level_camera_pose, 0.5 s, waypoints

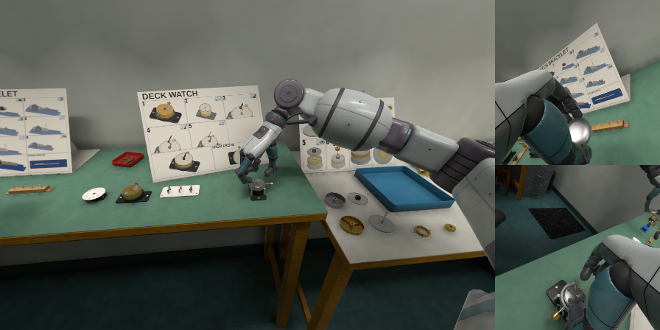R 31 352 497, 0 100 -2, -84 -1 -54, 28, tips 24 25 133, 25 92 135, 9 54 93. L -637 259 379, -25 91 32, 49 41 -77, 45, tips 22 -24 153, 29 -89 155, 6 -89 154. Camera 401, 0 52 85, 100 0 0
R508588374500600498416499446028t500500500i500500500m500500500 L341565345475591532549541423045t500500500i500500500m500500500

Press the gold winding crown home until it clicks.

R512588373499600499402499481028i499500500m500501499 L341565345475591532549541423030t501485497i499509499m500506498
